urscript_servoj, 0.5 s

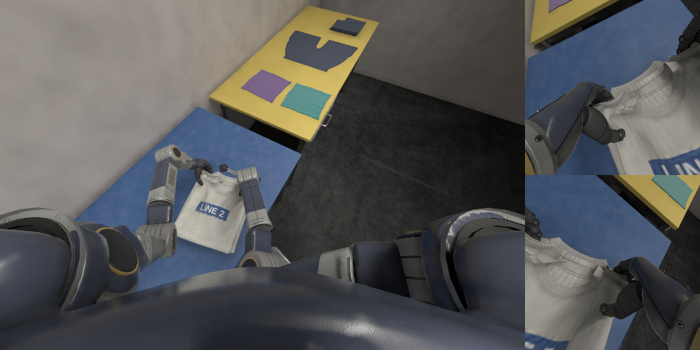R joints 96 -43 -90 63 -50 -49 39, 426 89 107, -23 28 -93, 90 -31 -31, 57, tips 15 11 125, 21 83 126, 4 83 126, -12 84 122, -27 85 109. L joints 39 24 -32 60 31 -70 -29, 479 276 106, -36 -8 -93, -90 31 32, 58, tips 15 -10 124, 21 -83 125, 4 -84 126, -13 -84 122, -27 -86 109. Torso joints 819. Base. Head 0 62. Camera 98 2 861, 47 0 -88, 0 -100 0
servoj([1.6711, -0.7575, -1.5646, 1.0983, -0.8701, -0.8617, 0.6812]) # right
rq_move(102) # right
set_thumb([0.015, 0.011, 0.125]) # right
set_index([0.021, 0.083, 0.126]) # right
set_middle([0.004, 0.083, 0.126]) # right
set_ring([-0.012, 0.084, 0.122]) # right
set_little([-0.027, 0.085, 0.109]) # right
servoj([0.6733, 0.4263, -0.5524, 1.0501, 0.5346, -1.2254, -0.5139]) # left
rq_move(100) # left
set_thumb([0.015, -0.010, 0.124]) # left
set_index([0.021, -0.083, 0.125]) # left
set_middle([0.004, -0.084, 0.126]) # left
set_ring([-0.013, -0.084, 0.122]) # left
set_little([-0.027, -0.086, 0.109]) # left
set_torso([0.819])
set_base([0.000, 0.000, 0.0000])
set_head([0.0014, 1.0821])

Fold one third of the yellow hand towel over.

servoj([1.6427, -0.7408, -1.5730, 1.0992, -0.9203, -0.8106, 0.7495]) # right
rq_move(57) # right
set_thumb([0.015, 0.001, 0.125]) # right
set_index([0.021, 0.092, 0.126]) # right
set_middle([0.004, 0.093, 0.126]) # right
set_ring([-0.012, 0.094, 0.122]) # right
set_little([-0.027, 0.095, 0.107]) # right
servoj([0.6881, 0.3946, -0.5381, 1.0789, 0.5643, -1.1744, -0.5616]) # left
rq_move(57) # left
set_thumb([0.015, -0.001, 0.124]) # left
set_index([0.021, -0.093, 0.125]) # left
set_middle([0.004, -0.093, 0.126]) # left
set_ring([-0.013, -0.094, 0.122]) # left
set_little([-0.028, -0.095, 0.107]) # left
set_head([0.0014, 1.0801])
